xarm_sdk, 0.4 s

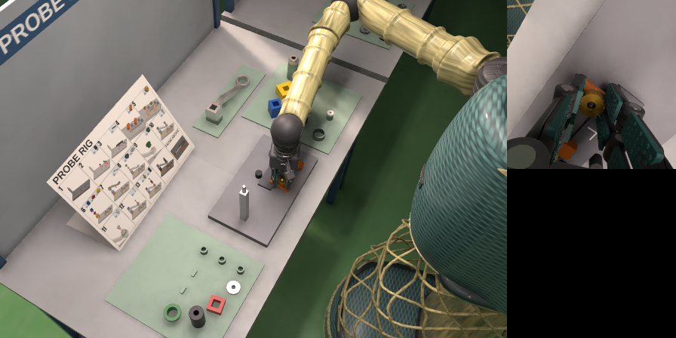R 548 -51 59, -1 0 -100, 98 18 0, 24. Base. Camera 401 727 1281, 16 -53 -83, -95 -31 1
arm.set_servo_cartesian([548.1, -50.7, 59.3, -179.7, -0.3, 100.4])
arm.set_gripper_position(186)
base.move(0.0, 0.0, 0.0)

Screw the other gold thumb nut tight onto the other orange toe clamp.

arm.set_servo_cartesian([548.6, -52.1, 60.1, -179.7, -0.3, 100.8])
arm.set_gripper_position(300)
base.move(-0.1, 0.0, 0.0)
